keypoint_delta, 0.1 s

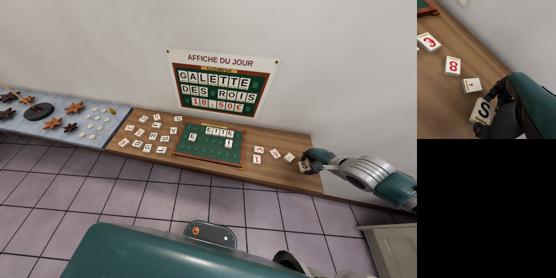R 397 537 233, 0 100 -1, 10 1 100, 22, tips 15 21 124, 16 73 125, 6 44 68, -10 40 60, -21 40 55. Base. Camera 1466, 0 82 57, 100 0 0

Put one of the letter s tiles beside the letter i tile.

R450489523501501513499501485t500506499i500492499m500500498r500500498l500500498 B500500500
